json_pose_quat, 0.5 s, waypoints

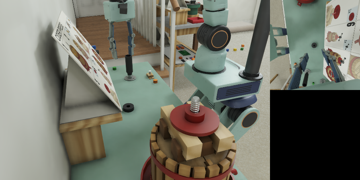R 426 10 1051, 0 0 -100, 96 26 0, 58. Base. Camera 555 767 1317, -19 -85 -50, -97 25 -5
{"arm": {"position": [0.426, 0.010, 1.051], "rotation": [0.000, 0.607, 0.795, 0.002], "gripper": 0.058}, "base": [0.000, 0.000, 0.000]}

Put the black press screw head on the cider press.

{"arm": {"position": [0.425, -0.193, 1.015], "rotation": [0.002, 0.544, 0.839, -0.004]}}
